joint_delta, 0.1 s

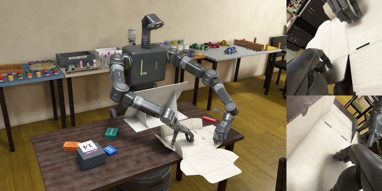R joints 79 24 -100 70 113 -41 -55, 538 -31 14, 7 2 -100, 10 99 3, 95, tips 16 -12 123, 20 98 126, 4 98 124, -12 102 122, -28 101 104. L joints 75 26 -94 41 134 -47 -86, 642 171 6, 18 -8 -98, -28 95 -13, 27, tips 17 -18 106, 16 -76 108, 7 -44 74, -10 -40 66, -22 -39 60. Torso joints 269. Base. Camera 1576 -886 885, -80 45 -40, 48 88 3

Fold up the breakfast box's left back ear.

R487490493482497498492485t500518504i500496501m500500502r500500500l500500500 L519489483525478526566499t501500500i499500500m500500501r500499501l500500500 B500500500
